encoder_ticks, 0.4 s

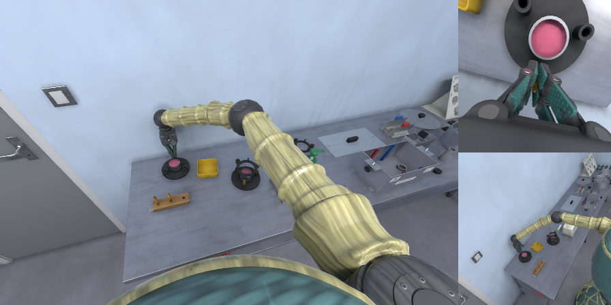R joints 85 7 64 49 -76 -67 43, 948 12 73, 0 0 -100, 4 100 0, 5. Torso joints 799. Base. Head -20 46. Camera 127 -28 849, 66 -23 -71, -34 -94 0
3016,2126,2776,2611,1183,1288,2542,5,799,0,0,2048,1825,2566

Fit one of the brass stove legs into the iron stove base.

3014,2123,2776,2605,1183,1289,2539,41,799,0,0,2048,1825,2566
